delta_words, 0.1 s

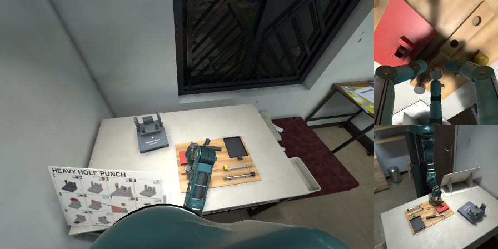R 40 711 321, 0 100 0, 34 0 -94, 33, tips 0 -25 152, 22 13 152, -21 12 152. Base. Head -26 50. Camera 775, 0 77 64, 100 0 0

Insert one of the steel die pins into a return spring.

R right 0 close 7t500505500i496498500m504498500 B500500500
